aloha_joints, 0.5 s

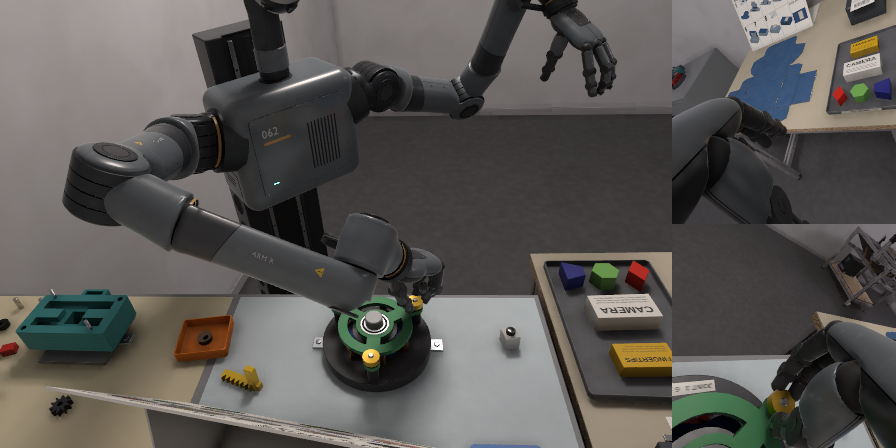R joints 101 59 -111 98 -32 43 106, 486 -12 75, 1 0 -100, -15 99 0, 17, tips 12 32 122, 25 64 124, 6 66 123, -13 40 63. L joints -1 64 56 123 80 -113 11, 370 503 281, 0 0 -100, -100 0 0, 96, tips 17 13 122, 29 -106 123, 6 -107 125, -18 -107 121. Torso joints 588. Base. Camera 935 -371 663, -72 37 -58, 53 84 -12
[-0.018, 1.109, 0.979, 2.151, 1.399, -1.976, 0.196, 1.00, 0.017, 0.013, 0.122, 0.029, -0.106, 0.123, 0.006, -0.107, 0.125, -0.018, -0.107, 0.121, 1.756, 1.035, -1.932, 1.719, -0.564, 0.748, 1.842, 0.18, 0.012, 0.032, 0.122, 0.025, 0.064, 0.124, 0.006, 0.066, 0.123, -0.013, 0.040, 0.063, 0.588, 0.000, 0.000, 0.000]

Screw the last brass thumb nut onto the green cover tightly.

[-0.019, 1.106, 0.985, 2.154, 1.400, -1.980, 0.195, 1.00, 0.017, 0.013, 0.122, 0.029, -0.106, 0.123, 0.006, -0.107, 0.125, -0.018, -0.107, 0.121, 2.046, 1.065, -2.230, 1.938, -0.709, 0.300, 2.522, 0.00, 0.024, 0.061, 0.110, 0.024, 0.050, 0.119, 0.006, 0.053, 0.119, -0.013, 0.041, 0.058, 0.588, 0.000, 0.000, 0.000]
